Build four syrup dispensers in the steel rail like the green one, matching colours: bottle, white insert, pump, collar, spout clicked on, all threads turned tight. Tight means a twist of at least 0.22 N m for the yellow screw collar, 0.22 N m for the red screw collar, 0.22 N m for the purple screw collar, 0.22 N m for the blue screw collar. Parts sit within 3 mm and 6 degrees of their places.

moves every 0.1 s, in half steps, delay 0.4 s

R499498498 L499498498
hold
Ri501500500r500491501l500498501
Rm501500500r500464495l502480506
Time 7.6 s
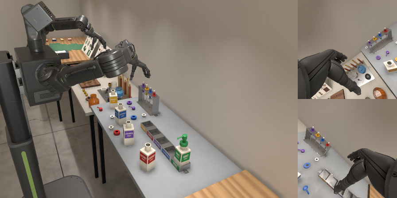C527 R491617546500600500584500554081t513490603i518589604m503590605r489590602l476588586e467568457 L418603642500600500416500446081t513510603i518411604m503410605r489410602l476412586e323572637

Ri502500500m502500500r502446473l505455497
Rr502455456l506448474
Rl504465460
hold
Rl500499486
Rr500500498l501500498
R496490499r500500498l500500498
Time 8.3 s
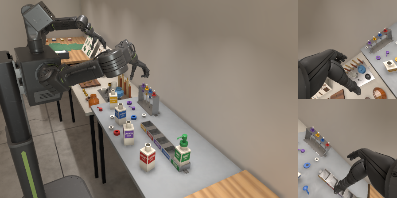C527 R491616546500600500584500554081t513490603i520589604m505590605r491534570l481537576e467568457 L418603642500600500416500446081t513510603i518411604m503410605r489410602l476412586e323572637

R493476503i500499500r500500496
R478486513500496500500t500506501i500491501m500494500
R459516527500492500500t500511501i500486501m500488500
R439554541500488500500t500511501i500486501m500488500
R429580549500488500500t500513500i500488500m500488500
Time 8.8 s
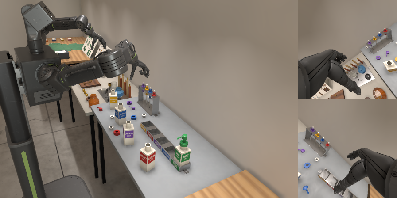C527 R491616546500600500584500554081t513489603i520589604m505590605r491533558l482532552e467568457 L418603642500600500416500446081t513510603i518411604m503410605r489410602l476412586e323572637

R426594550500488500500t500511500i500496500m500489500e520514564
R427602548502488500500t500506500i500496500m500495500e520522573
R430606545502486500500t500505500m500495500e519530574
R434610542502488500500t500512499i500493499m500496499r500501499l501500499e520544579
R442614538502490500500t500502500i500499500m500498500r500501500l501500500e518554578
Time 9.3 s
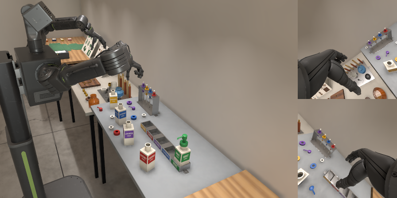C527 R481623553500600499581500559057t513503605i520571606m505575605r491533555l482533550e470569466 L418603642500600500416500446081t513510603i518411604m503410605r489410602l476412586e323572637

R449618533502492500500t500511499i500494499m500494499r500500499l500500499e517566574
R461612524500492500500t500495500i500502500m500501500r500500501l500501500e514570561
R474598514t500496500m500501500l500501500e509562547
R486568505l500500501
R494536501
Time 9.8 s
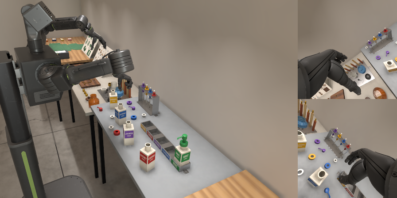C527 R467647563500600500576500565041t513514604i520567605m505568605r491534555l482533550e474578482 L418603642500600500416500446081t513510603i518411604m503410605r489410602l476412586e323572637

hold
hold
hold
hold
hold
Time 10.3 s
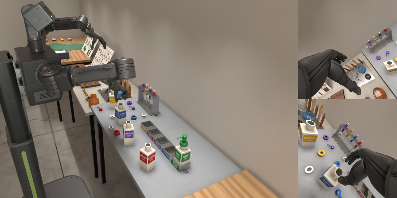C527 R462664566500600499574500567045t513510604i520568605m505568605r491534556l482533551e475586489 L418603642500600500416500446081t513510603i518411604m503410605r489410602l476412586e323572637

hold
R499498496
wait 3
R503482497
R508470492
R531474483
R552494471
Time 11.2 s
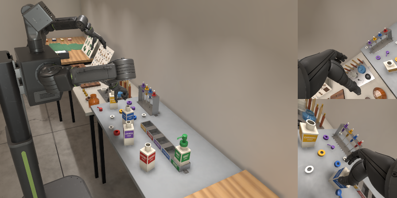C527 R462664566500600500574500567046t513510604i520568605m505568605r491534556l482533551e475586488 L418603642500600500416500446081t513510603i518411604m503410605r489410602l476412586e323572637

R566514466e503506451
R561524469e503510460
R538520478e501508478
R517510490
hold
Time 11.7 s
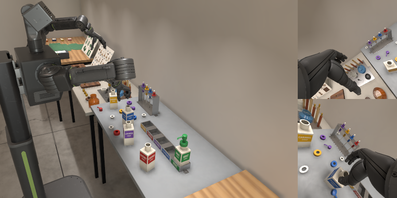C527 R470661562500600500574500567046t513510604i520568605m505568605r491534556l482533551e475585481 L417603642500600500416500446081t513510603i518411604m503410605r489410602l476412586e323572637

hold
hold
hold
hold
R499516498502500500500
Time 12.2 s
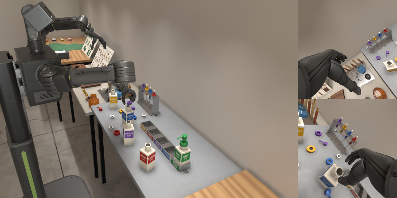C527 R475664560500600500574500567046t513510604i520568605m505568605r491534556l482533551e476586478 L418603642500600500416500446081t513510603i518411604m503410605r489410602l476412586e323572637

R498532500
R498546500
R498546500t500504500i500497500m500498500
R499540498t500506500i500495500m500495500
R497528497
R499516498t500505500i500495500m500495500
R499506498t500504500i500496500m500496500
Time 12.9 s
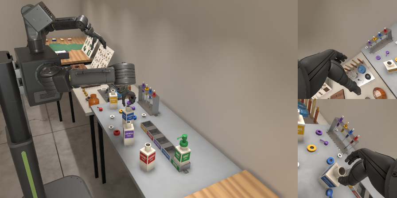C527 R475669560500600500574500567046t513510604i520568605m505568605r491534556l482533551e476591479 L418603642500600500416500446081t513510603i518411604m503410605r489410602l476412586e323572637

Ri500496500m500496500
Rt500499500i500496500m500496500
Ri500496500m500496500
Ri500496500m500496500
Ri500496500m500496500
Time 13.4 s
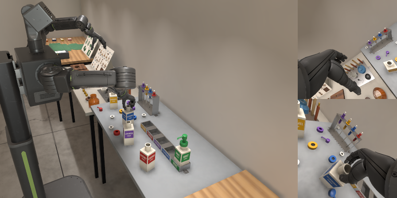C527 R475674560500600500574500567032t513517604i520561605m505562605r491534556l482533551e476593480 L418603642500600500416500446081t513510603i518411604m503410605r489410602l476412586e323572637

Ri500496500m500496500
Ri501500500m500496500
Ri500501500m500495500
Rt500502500i500499500m501500500
Rt501510499i499495499m500497499r500500499l501500499
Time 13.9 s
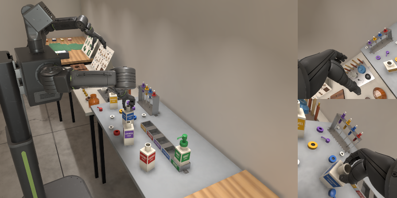C527 R475674560500600500574500567028t513516604i520556605m505556605r491534556l482533551e476593480 L418603642500600500416500446081t513510603i518411604m503410605r489410602l476412586e323572637

R497500497t501515497i499493498m500496497r500500497l501500498
Rt501511498i499495499m499495498
Rt501511497i499494498m500494497l501500498
Rt501513497i499493498m500493497r500500498l501500498
Rt501514497i499492498m500492497r500500498
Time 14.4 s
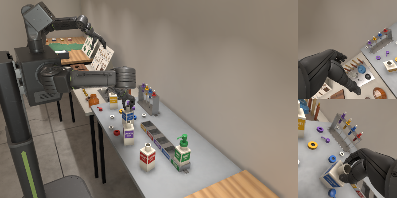C527 R475674560500600500574500567024t513518604i520554605m505554605r492534555l482533550e476593480 L418603642500600500416500446081t513510603i518411604m503410605r489410602l476412586e323572637

Rr500500498l500500498
R501486496r500500498l500500498e500482502
R504462493r500500498e498470491
R518442477e496458466
R540434454500502500500t501517496i499492497r500500498l500500498e492456437
R560438428t502519495i499491497m499491496e488472405
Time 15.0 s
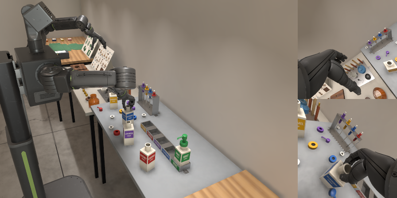C527 R474674560500600500574500567023t513518604i520554605m505553605r492534551l483533547e476593480 L418603642500600500416500446081t513510603i518411604m503410605r489410602l476412586e323572637

R576450413500504500500t502521494i498490497m499490496r500501498l500501498e484492387
R582464404i498490497
R587474402500504500500t502523494i498488497m500489496e473518391
R587482402500504500500t502522494i498488496r500501499l500501499
R585488401500506500500
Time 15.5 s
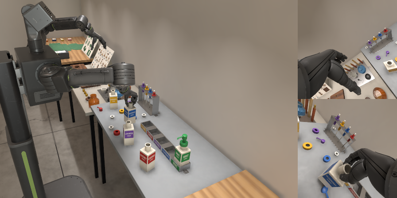C527 R482663552500600500574500567023t513518604i520553605m505553605r492533549l482533544e475586465 L418603642500600500416500446081t513510603i518411604m503410605r489410602l476412586e323572637

R585492401
R585494401499504498500e468522435
R587496402499504498500t501522493m500489495r499501500e471520448
R587498402499506498500e475518457
R587500402e479512466
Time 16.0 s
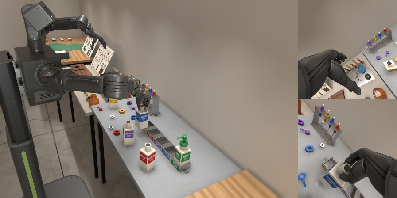C527 R500659532499600501576500564022t513518604i520554605m505553605r492535547l482535543e468590444 L418603642500600500416500446081t513510603i518411604m503410605r489410602l476412586e323572637

R585504401500504500500e483506475
R585508401500504500500
R585510401500504500500
R579512412499504498500
R565516427499504498500
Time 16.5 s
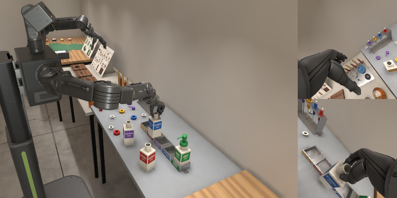C527 R519659511500600501578500562022t513518604i519553605m505553605r491536547l482535543e462593434 L418603642500600500416500446081t513510603i518411604m503410605r489410602l476412586e323571637

R543514451
R521508472
hold
hold
hold
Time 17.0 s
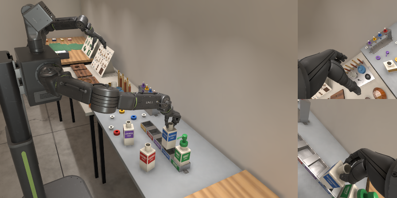C527 R536662492499600501580500560022t513518604i519553605m505553605r491536547l482535543e462595434 L418603642500600500416500446081t513510603i518411604m503410605r489410602l476412586e323572637

hold
hold
R497496503
hold
R495496503
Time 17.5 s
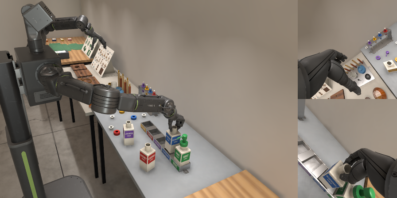C527 R538663489500600500580500560022t513518604i519553605m505553605r491536547l482535543e462596434 L418603642500600500416500446081t513510603i518411604m503410605r489410602l476412586e323572637

hold
hold
hold
R498496500500498500500
R500498500502494500500t500522494i499488496
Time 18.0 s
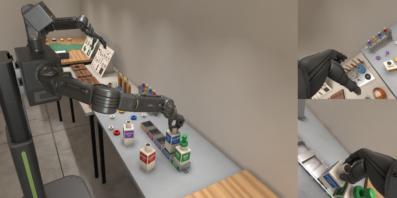C527 R538663490500600500580500560022t513518604i519553605m505553605r491536547l482535543e462595434 L418603642500600500416500446081t513510603i518411604m503410605r489410602l476412586e323572637

R498504500
R498512500
R496518499
R498524500
R498530500
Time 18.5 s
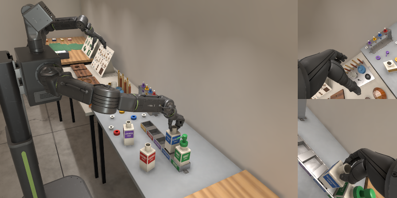C527 R538663490500600501579500561022t512518604i520553605m505553605r491536547l482535543e462596434 L418603642500600500416500446081t513510603i518411604m503410605r489410602l476412586e323572637

R498542500t503524493i498491497
R498548501
R500542502
R500542500
hold
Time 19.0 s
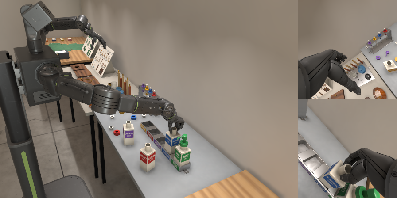C527 R538667490500600501579499561022t510517604i520551605m505552604r491536547l482535543e463597435 L417603642500600500416500446081t513510603i518411604m503410605r489410602l476412586e323572637

hold
hold
R504502501t504525494i498491497e500492498
R494464499500500498500t503523494i498489496m499489495
R488444497
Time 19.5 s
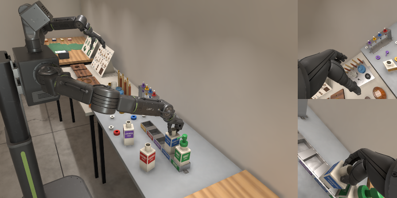C527 R537671490500600501579500561022t510516604i520550604m505551604r491536547l482535543e464598437 L416603642500600500416500446081t513510603i518411604m503410605r489410602l476412586e323572637

R490444498
R496450499
R500458500
R500468502t501522494
hold
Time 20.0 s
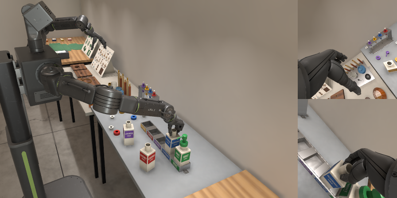C527 R538667490500600501579499562022t511518604i520551605m504552605r491536547l482535543e463596435 L417603642500600500416500446081t513510603i518411604m503410605r489410602l476412586e323571637

hold
R496496499
hold
hold
R498496501499500498500
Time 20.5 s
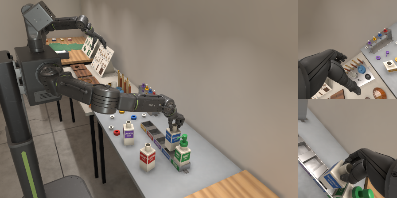C527 R538662490500600501579499562022t510518604i520551605m504552605r491536547l482535543e462595433 L418603642500600500416500446081t513510603i518411604m503410605r489410602l476412586e323571637

R497498503
R497504503499502496500
R498512501
R498516500
R498518500
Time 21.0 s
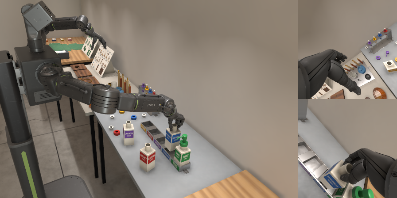C527 R538662490501600501579499562022t510518604i520551605m504552605r491536547l482535543e462595433 L418603642500600500416500446081t513510603i518411604m503410605r489410602l476412586e323571637

R498520500t501522494i498488495m501488494
R498520500
R498518501
R496516501
R496514501t504523494i497490496m499489495
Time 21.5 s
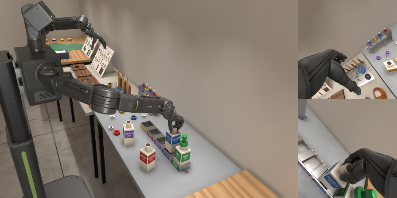C527 R538666490502600500579498561022t510518604i520551605m504552605r491536547l482535543e462596434 L418603642500600500416500446081t513510603i518411604m503410605r489410602l476412586e323571637

hold
hold
R500500500
R499488498
R499478498t506524494i498491497
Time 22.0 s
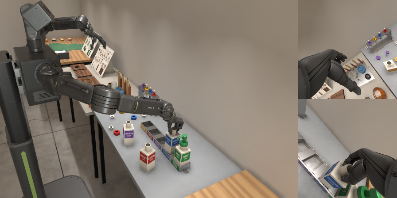C527 R538667490502600500580498561022t508516604i520549604m505552604r491536547l482535543e463597435 L417603642500600500416500446081t513510603i518411604m503410605r489410602l476412586e323571637

R497470497
R494474499
hold
hold
hold
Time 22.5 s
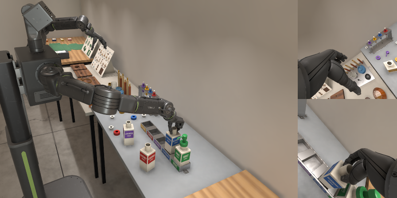C527 R538665490502600500579499561022t509516604i519550605m505552604r491536547l482535543e462596434 L418603642500600500416500446081t513510603i518411604m503410605r489410602l476412586e323571637

hold
hold
R498496501500500502500
R499496504499502504500
R501502504
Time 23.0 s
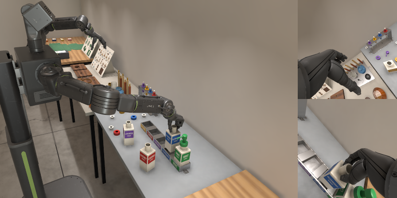C527 R538664490502600500579498561022t510516604i519551605m505552604r491536547l482535543e462596433 L418603642500600500416500446081t513510603i518411604m503410605r489410602l476412586e323571637

R500510502t502523494i498489495
R498516500e507498512 Le502498499
R496518499
R498516500
R498516500
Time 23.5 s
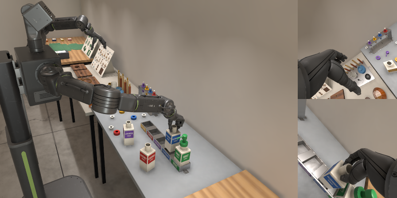C527 R538665490500600500580500560022t510516604i519550605m505552604r491536547l482535543e463596435 L418603642500600500416500446081t513510603i518411604m503410605r489410602l476412586e323571637

hold
hold
R498510500
hold
Rt505524494i499491497
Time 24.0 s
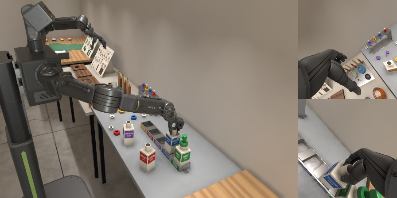C527 R538667490500600500580500560022t508516604i519550604m505551604r491536547l482535543e464596436 L417603642500600500416500446081t513510603i518411604m503410605r489410602l476412586e323571637

R496508501
R496498501
R496486501
R498476500
R499468498
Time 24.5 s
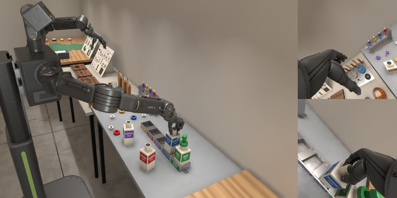C527 R538667490500600500580500560022t508516604i519549604m505551604r491536547l482535543e464596436 L418603642500600500416500446081t513510603i518411604m503410605r489410602l476412586e323571637

R497472497 L494498499
hold
hold
hold
hold
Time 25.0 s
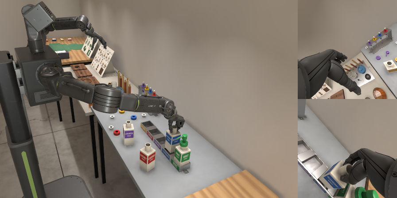C527 R539664490500600500580500560022t509516604i519550604m505552604r491536547l482535543e463595435 L418603642500600500416500446081t513510603i518411604m503410605r489410602l476412586e323571637

R498498501498500500500
R497498503496502499500
R497504503
R498510501
R498518500
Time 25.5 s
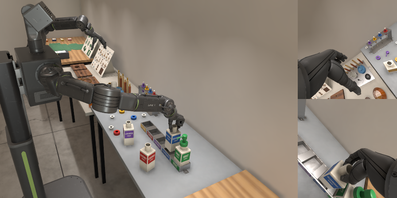C527 R538663490500600500580500560022t509516604i519550604m505552604r491536547l482535543e463595435 L418603642500600500416500446081t513510603i518411604m503410605r489410602l476412586e323571637

R498520500
R498520500
R496518499
R496512499
hold
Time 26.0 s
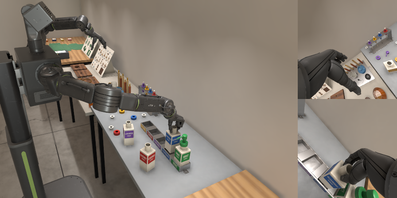C527 R539666491500600498580501559022t509516604i519550604m505552604r491536547l482535543e464596436 L418603642500600500416500446081t513510603i518411604m503410605r489410602l476412586e323571637

hold
hold
R498512500
R498526500
R498532500t502524494i499489496
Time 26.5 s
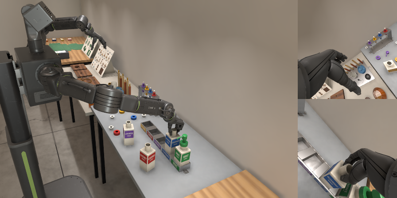C527 R538669490500600498580501559022t509516604i519550604m505552604r491536547l482535543e464597436 L418603642500600500416500446081t513510603i518411604m503410605r489410602l476412586e323571637

R498526501
hold
hold
hold
hold
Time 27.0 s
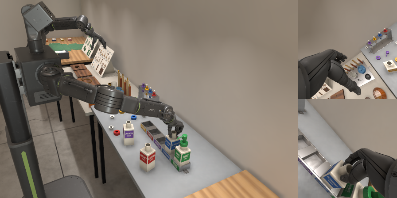C527 R539674491500600498580501559022t509516604i520550604m505552604r491536547l482535543e465598438 L418603642500600500416500446081t513510603i518411604m503410605r489410602l476412586e323571637

hold
R498500500t502512498i499495498m500494498
R498500500500502500500t500501500i500500501m500499500
Rt500499500i500501500m500501500
R498500500500500500500t500499500i500502500m500502500
Rt500499500i500503500m500503500
R498496501t500498500i500503500m500503500
